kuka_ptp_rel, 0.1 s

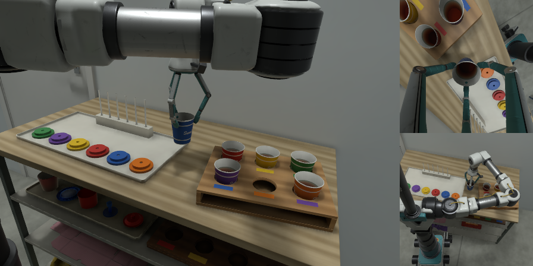R joints 95 82 -90 114 -88 93 104, 399 -366 174, 0 1 -100, -32 95 1, 60, tips 0 -36 199, 32 18 199, -32 18 199. Torso joints 374. Base. Camera -289 -568 478, 88 19 -43, 23 -97 5

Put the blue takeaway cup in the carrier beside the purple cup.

PTP_REL {A1 -0.34, A2 2.72, A3 0.66, A4 -1.18, A5 -0.12, A6 0.38, A7 -3.90}
GRIP(45.1)
